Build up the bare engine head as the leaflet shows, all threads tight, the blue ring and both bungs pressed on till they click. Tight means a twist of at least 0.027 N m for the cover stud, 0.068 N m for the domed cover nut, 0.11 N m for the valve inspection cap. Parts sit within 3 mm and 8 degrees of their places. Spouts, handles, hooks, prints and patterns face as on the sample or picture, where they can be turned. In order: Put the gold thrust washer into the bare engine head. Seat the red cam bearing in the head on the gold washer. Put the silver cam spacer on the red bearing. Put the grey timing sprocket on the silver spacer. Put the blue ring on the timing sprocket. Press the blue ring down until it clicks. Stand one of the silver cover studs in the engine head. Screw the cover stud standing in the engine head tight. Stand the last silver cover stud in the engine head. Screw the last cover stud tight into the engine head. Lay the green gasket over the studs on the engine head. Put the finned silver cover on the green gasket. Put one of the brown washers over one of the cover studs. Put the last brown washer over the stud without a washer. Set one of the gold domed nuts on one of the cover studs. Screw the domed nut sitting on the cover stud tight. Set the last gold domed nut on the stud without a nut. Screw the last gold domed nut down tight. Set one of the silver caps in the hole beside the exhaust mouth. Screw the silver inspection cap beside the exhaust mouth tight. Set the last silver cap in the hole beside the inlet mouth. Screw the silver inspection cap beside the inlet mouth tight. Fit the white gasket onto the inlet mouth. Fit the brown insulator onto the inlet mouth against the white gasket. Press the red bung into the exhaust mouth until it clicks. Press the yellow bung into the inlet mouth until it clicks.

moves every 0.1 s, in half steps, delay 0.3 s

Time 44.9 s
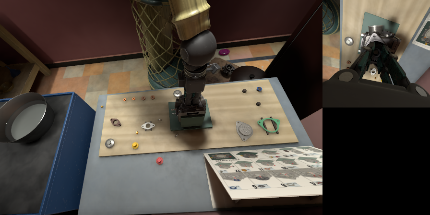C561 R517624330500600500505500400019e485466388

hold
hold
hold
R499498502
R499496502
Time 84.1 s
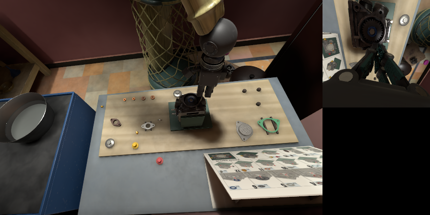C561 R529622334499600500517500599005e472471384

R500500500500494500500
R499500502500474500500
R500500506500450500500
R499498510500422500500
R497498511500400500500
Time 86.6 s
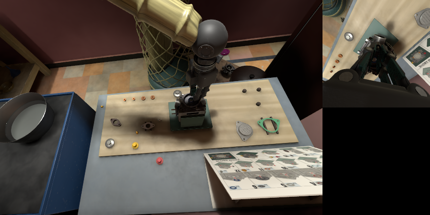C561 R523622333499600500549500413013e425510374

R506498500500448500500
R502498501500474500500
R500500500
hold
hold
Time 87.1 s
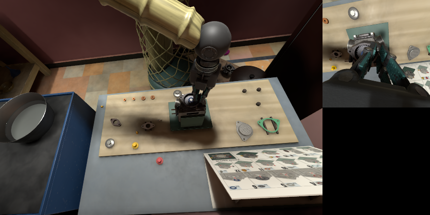C561 R525622332499600500593501464013e424513373

R501498502500500500487
hold
hold
hold
R499498502500510500500
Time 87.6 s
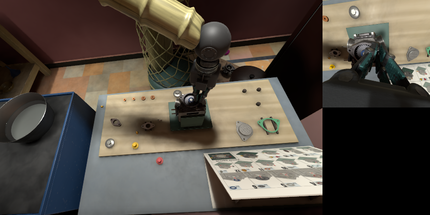C561 R525622331500600500594500465005e424514373

R497498503500530500500
R496498505500554500500e509474505
R494498507499580502500e521452508
R493498510499596502500e521454508
R495498511499602502500
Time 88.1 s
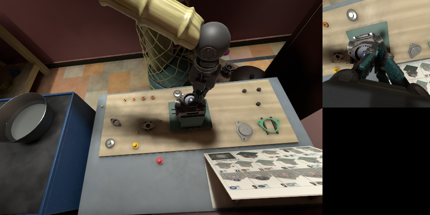C561 R525623332500600500587500451004e424513373

R495498511500604500500
R497498511502604501500
R498498512502604501500
R500498513500604500500
R503498511500604500500
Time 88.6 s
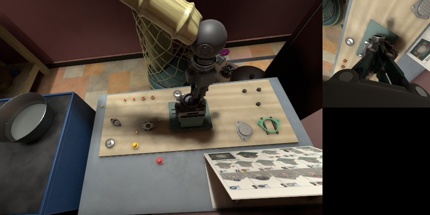C561 R523623334500600500515500401004e428504375

R505498510502602501500
R507498511501604502500e546454507
R508498509499606502500e553448510
R508498507500606500500e552454509
R509498505500602500500e538470505
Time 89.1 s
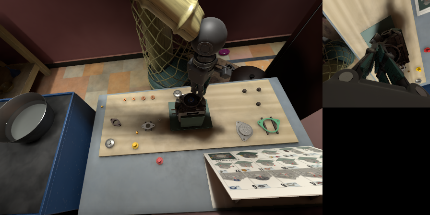C561 R524623336500600500427500432004e434495376

R510498503500596500500e538474505
R508498500500594500500
R509498498499600502500
R509500497499608502500
R508500494499610502500
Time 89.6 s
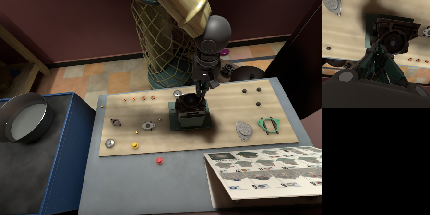C561 R527623337500600500402500520004e446485378

R506500493500608500500
R502500492500608500500
R502500492499598502500
R500500494499576504500e570472519
R499498496499550502500
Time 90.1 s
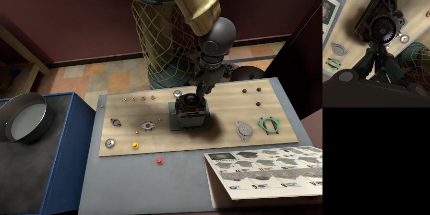C561 R529623335500600501465500594004e463475381

R498498499499522502500
R498498501500506500500
R499498502
hold
R499498502499498502510
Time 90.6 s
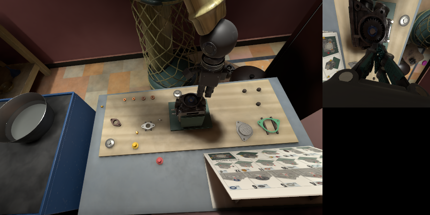C561 R529623334499600500515500599004e476470385

R499498502499500502507
R499498502500500500500
hold
R501500502500488500500
R501500504500468500500
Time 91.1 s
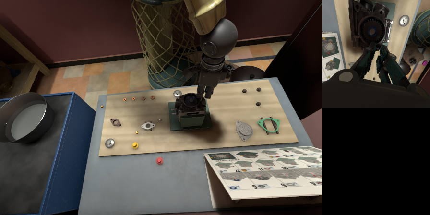C561 R529622334499600500515500599013e476469385

R500500506500442500500
R499498510500416500500
R497498511500398500500
R495500511500392500500
R493500508500392500500e430538483
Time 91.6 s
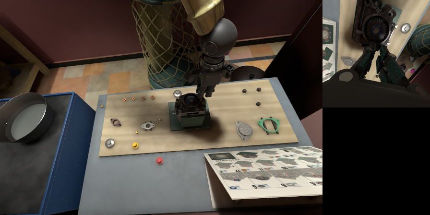C561 R529623335499600500483500598013e471471383

R492498506500392500500e433540486
R492498506500392500500e433542488
R490500505500392500500e435546487
R489500503500394500500e441546489
R490500499500392500500e447546490
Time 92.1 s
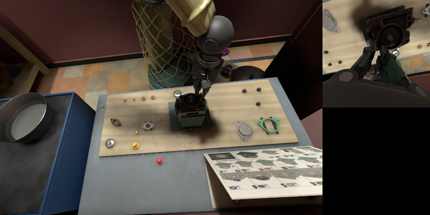C561 R527622337499600500407499537013e452481379

R492500498500392500500e452544492
R493498496500394500500e458542494
R493498494500396500500e464540494
R494500492500398500500
R497500491500398500500
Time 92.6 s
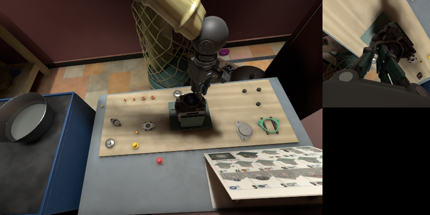C561 R524623337499600500419499441013e436493376

R498500491500398500500
R500500492500398500500
R502500492500396500500
R504498493499396502500e487532494
R506498493500398500500e490532493
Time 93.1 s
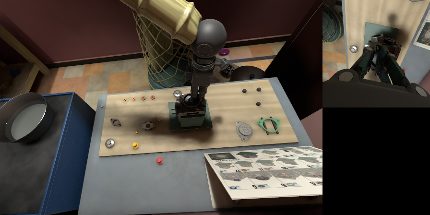C561 R523623334500600500503500400013e428503375

R508500494500400500500e493524494
R507500496500416500500
R506500500500436500500
R504498499500464500500
R502498501
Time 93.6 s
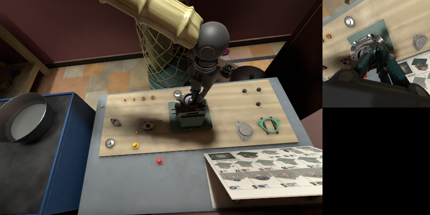C561 R524623332499600500583501444013e425511373

hold
hold
R501498502500500500487
hold
hold
hold
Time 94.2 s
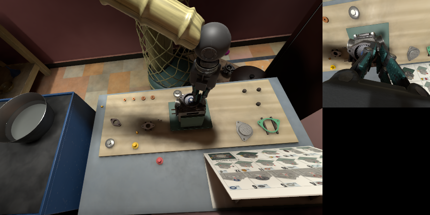C561 R525623331499600500593501464013e425513373

R498498501500510500500
R497498503500532500500
R494498505500558500500
R492498506499582502500
R493498508499596502500
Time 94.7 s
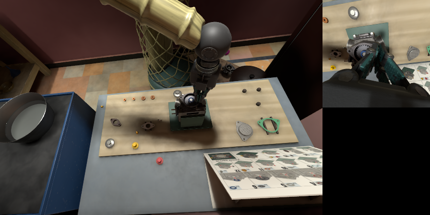C561 R525623331499600500592501461004e425513373

R493498510499602502500
R495500511500602500500
R497500511500602500500
R498498512500602500500
R500498513499602502500
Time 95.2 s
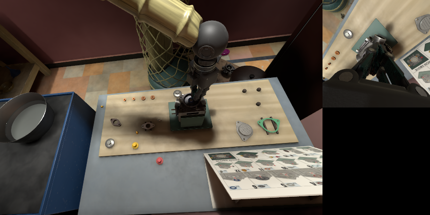C561 R523623333499600500540500408004e425509374

R503498511502602501500
R505498510502602501500
R505498510500602500500
R508498509499604502500e538458505
R508498507500606500500e544456505
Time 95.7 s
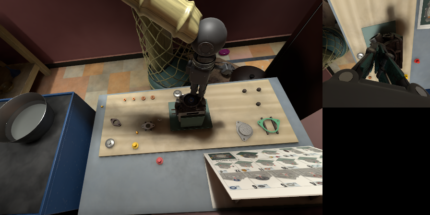C561 R524623336500600500448500415004e428503375

R509498505500606500500
R510498503500606500500
R510498501502608501500
R509500498501610502500
R509500497499612502500
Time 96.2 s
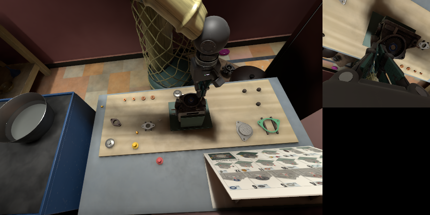C561 R526623337500600500400500495004e438493376

R508500494498612501500
R504500493500612500500
R502500492500612500500e573456520
R500500492499606502500
R500500494499584502500
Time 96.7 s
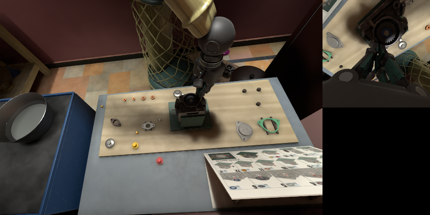C561 R529623336500600500445500584004e453481378

R499500496499558502500
R498498499499530502500
hold
hold
R499498502500498500510
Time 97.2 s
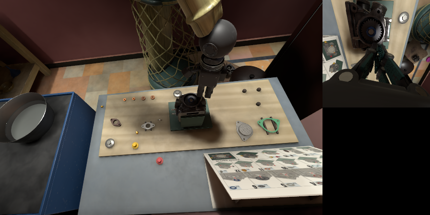C561 R529623333500600500526500596004e468473382

R499498502500498500507
hold
hold
hold
R501500502500484500500
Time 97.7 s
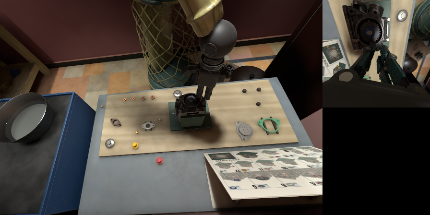C561 R529623333500600500530500595013e469472383

R503500505500462500500
R502500509500436500500
R499500510500412500500
R497498511500398500500
R495498511500396500500
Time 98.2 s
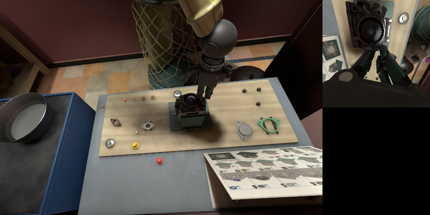C561 R529623334499600500517500599013e467474382

R495500509500396500500
R495500509500394500500
R491500508500394500500
R490498505500396500500
R491498503500396500500
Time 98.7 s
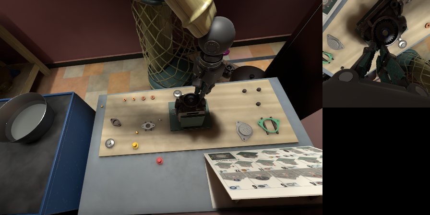C561 R528623336499600500432499573013e450483378

R491500502500396500500
R490500499500396500500e462536495
R490500497500396500500e466534496
R491500495500396500500e470536495
R493500494500398500500
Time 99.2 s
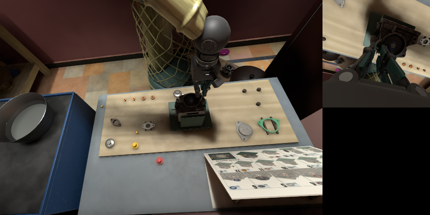C561 R525623337499600500401499483013e436495376

R496498493500400500500
R498500493500400500500
R498500491500398500500
R500498492500398500500
R502498492500400500500
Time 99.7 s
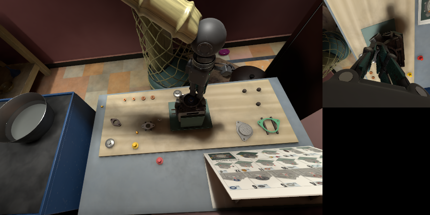C561 R523623335500600500458500409013e427504375

R504498493499400502500
R506500493500408500500
R506500495500426500500
R503500497500450500500
R504498499498476499500
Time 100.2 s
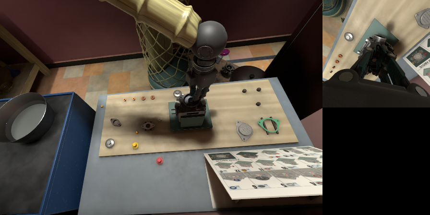C561 R523623333499600500549501413013e424510373

R501498502
R501498502500500500500
hold
hold
R499498502500500500487
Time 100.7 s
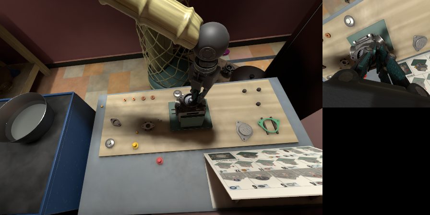C561 R524623332499600500579500439013e424512373

R499498502
hold
hold
R499498504500508500500
R498498506500528500500
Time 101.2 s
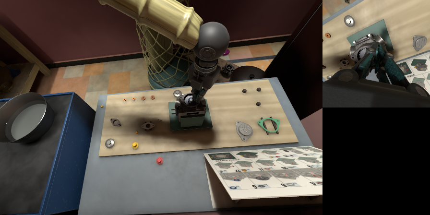C561 R524623332500600500579500439004e424512373

R496498507500552500500
R495500509500578500500
R497500511500594500500
R497498511502598501500
R498498512502600501500e513474504
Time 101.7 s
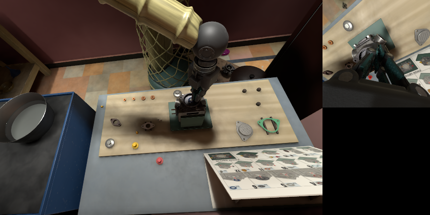C561 R524623332500600500565500424004e424512373

R500498513502600501500
R503500511500600500500
R505500512500600500500
R507498511500600500500
R508498509502602501500
